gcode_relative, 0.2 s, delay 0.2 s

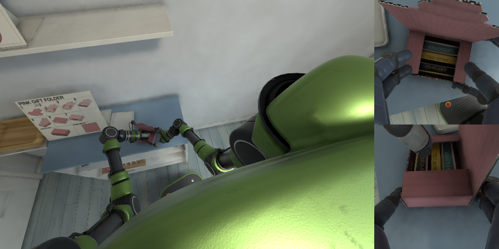R 511 0 21, 56 64 -53, 76 -65 3, 86, tips 0 -51 145, 12 52 147, -12 52 147. L 538 55 91, 36 -28 -89, -59 -81 1, 72, tips 0 47 146, 12 -41 147, -12 -42 147. Base. Camera 87 -32 893, 40 -23 -89, -51 -86 0

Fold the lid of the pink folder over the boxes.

T1 G91 G1 X0.0 Y0.0 Z0.0 A0.0 B0.0 C0.0 S70.7
T2 G91 G1 X-1.0 Y0.1 Z17.1 A-0.7 B3.0 C7.8 S57.9
T2 M100 (thumb) 0.0 -4.3 0.0
T2 M100 (index) 0.0 2.4 0.0
T2 M100 (middle) 0.0 2.5 0.0
